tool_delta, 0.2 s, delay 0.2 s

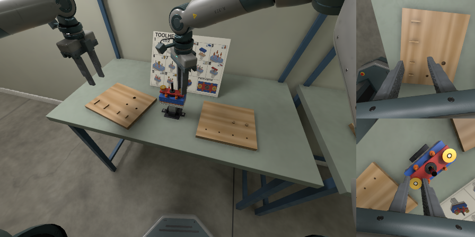R 17 388 500, 0 100 0, -40 0 92, 25. L -352 353 533, 0 100 0, 27 0 96, 52. Base. Head 2 49. Camera 1400, 0 76 65, 100 0 0

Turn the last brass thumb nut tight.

R501501500500499576475 L500500500 B500500500
